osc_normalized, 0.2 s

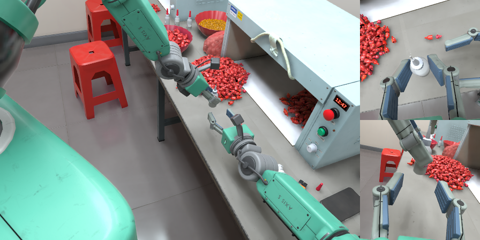R 598 -19 113, 54 84 -10, 84 -54 0, 50. L 627 29 141, 58 -37 -73, -54 -84 0, 26. Camera 32 -277 699, 57 41 -71, 62 -78 5

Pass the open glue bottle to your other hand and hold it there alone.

[0.067, 0.114, 0.004, 0.000, 0.000, 0.000, 0.13, 0.000, -0.001, 0.000, 0.000, 0.000, 0.000, 0.60]
